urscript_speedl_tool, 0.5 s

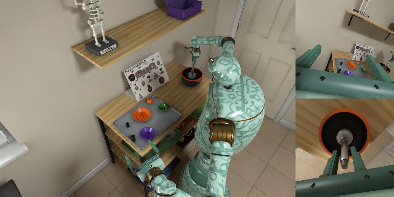R 362 1062 1541, -1 100 1, -9 -1 100, 30. L -73 790 486, -49 7 87, 86 -16 49, 110. Base. Camera 1289, -3 70 72, 100 4 0

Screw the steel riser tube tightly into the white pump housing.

speedl(in_tool([0.000, 0.001, 0.000, 0.01, 0.01, -1.54]), a=5) # right
rq_move(185) # right
speedl(in_tool([0.000, 0.000, 0.000, 0.00, 0.00, 0.00]), a=5) # left
rq_move(0) # left
set_base([0.000, 0.000, 0.000])
